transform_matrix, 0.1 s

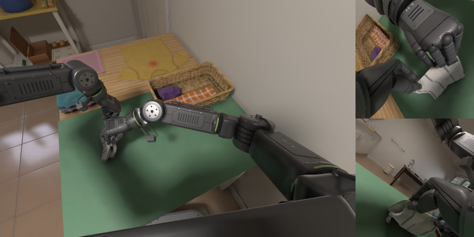R 406 187 914, -6 50 -86, -11 86 50, 0, tips 12 30 105, 17 42 105, 2 42 107, -10 39 103, -24 40 92. L 502 202 915, -7 45 -89, -14 88 46, 0, tips 14 -32 105, 18 -44 106, 4 -43 106, -11 -38 103, -23 -40 92. Base. Head -8 55. Camera 126 -8 1412, 57 -8 -82, -14 -99 0
right matrix: -0.992 -0.105 -0.062 0.406 -0.122 0.858 0.499 0.187 0.001 0.503 -0.864 0.914; gripper: 0.000; thumb: 0.012 0.030 0.105; index: 0.017 0.042 0.105; middle: 0.002 0.042 0.107; ring: -0.010 0.039 0.103; little: -0.024 0.040 0.092
left matrix: -0.988 -0.137 -0.073 0.502 -0.155 0.877 0.455 0.202 0.001 0.461 -0.888 0.915; gripper: 0.000; thumb: 0.014 -0.032 0.105; index: 0.018 -0.044 0.106; middle: 0.004 -0.043 0.106; ring: -0.011 -0.038 0.103; little: -0.023 -0.040 0.092
base: 0.000 0.000 0.000
head: -0.139 0.958

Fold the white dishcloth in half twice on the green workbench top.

right matrix: -0.992 -0.104 -0.064 0.407 -0.122 0.862 0.491 0.182 0.004 0.496 -0.869 0.908; thumb: 0.014 0.045 0.100; index: 0.017 0.033 0.102; middle: 0.003 0.036 0.104; ring: -0.010 0.038 0.102
left matrix: -0.988 -0.140 -0.067 0.503 -0.155 0.882 0.445 0.198 -0.003 0.450 -0.893 0.909; thumb: 0.014 -0.047 0.100; index: 0.017 -0.032 0.101; middle: 0.004 -0.038 0.104; ring: -0.011 -0.039 0.103
